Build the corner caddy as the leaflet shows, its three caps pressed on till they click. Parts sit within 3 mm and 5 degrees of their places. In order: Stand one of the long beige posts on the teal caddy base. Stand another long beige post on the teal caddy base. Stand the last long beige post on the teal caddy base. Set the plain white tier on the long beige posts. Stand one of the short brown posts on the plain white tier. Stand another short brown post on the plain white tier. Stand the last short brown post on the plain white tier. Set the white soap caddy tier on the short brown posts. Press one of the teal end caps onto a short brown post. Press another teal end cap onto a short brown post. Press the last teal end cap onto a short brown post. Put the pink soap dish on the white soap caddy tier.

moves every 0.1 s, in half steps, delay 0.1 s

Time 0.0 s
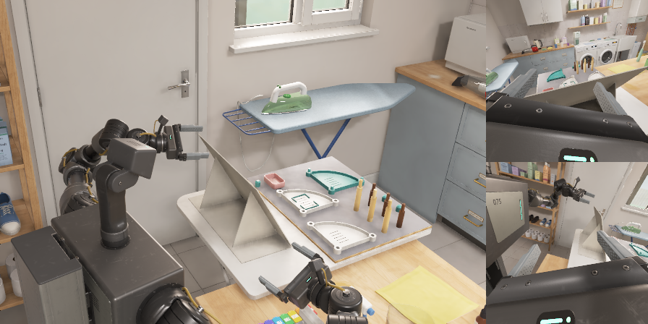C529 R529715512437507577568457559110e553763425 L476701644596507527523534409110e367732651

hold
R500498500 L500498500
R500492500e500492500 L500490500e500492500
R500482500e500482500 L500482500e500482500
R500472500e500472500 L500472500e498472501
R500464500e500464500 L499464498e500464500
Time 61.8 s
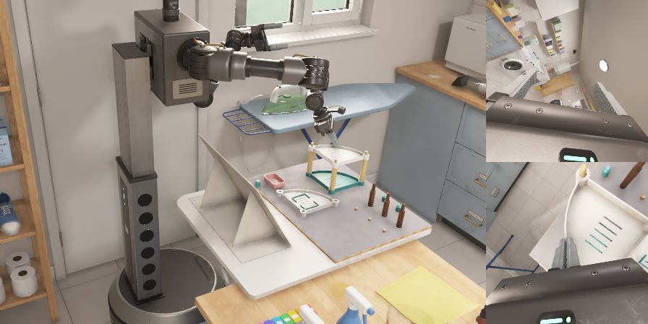C529 R603744729550586491482500402003e564652683 L548654798595480478472416453110e462732825

R500500500500500500512
R500500500
hold
hold
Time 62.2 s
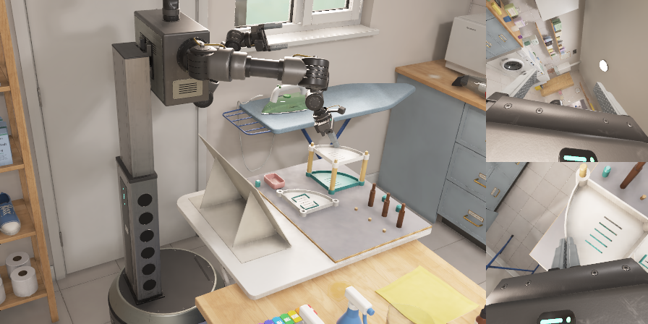C529 R603744729550586491482500402012e564652683 L548654798595480478472416454110e462732825

hold
hold
R500492500
R499476498
R508462483500500500529
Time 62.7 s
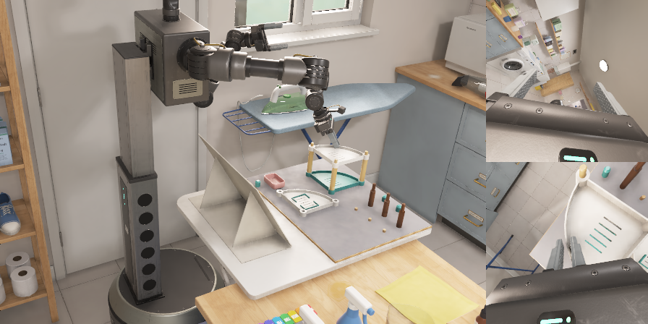C529 R603742728550586491482500402015e564651683 L549654798595480478472416454110e462732825

R519456459e489468455
R532466430499498498500e485472436
R539482412e478490419
R544496402499498496500e470502413
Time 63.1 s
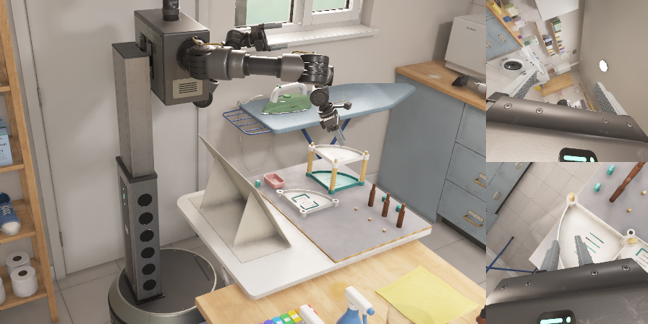C529 R609735717551586491483500402043e561646671 L548654799595480478472416454110e462732825

R546500401e468504418
R544502402499498496500e470506425
R543504404e465508431
R543512404501498496500e469510438
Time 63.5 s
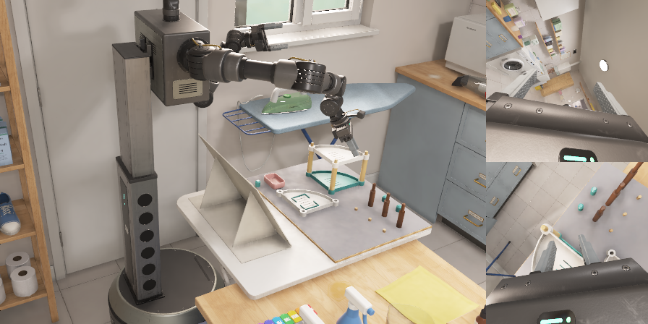C529 R618736697552585491484500401044e555648655 L549654798595480478472416453110e462732825

R543522406e475516449
R541532411499498496500
R534542423
R527542442
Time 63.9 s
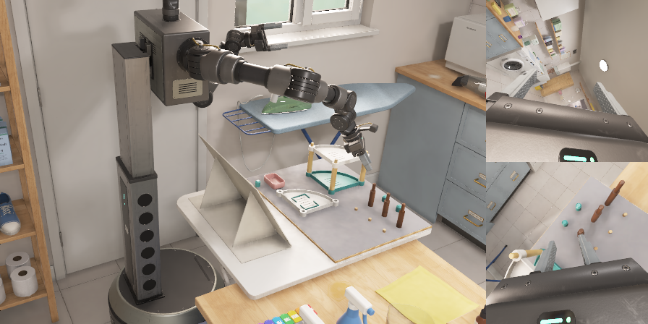C529 R627742678554584491485500401044e551652647 L548654798595480478472416453110e462732825

R518534461501500498500
R509520481
R502508493499500498500
hold
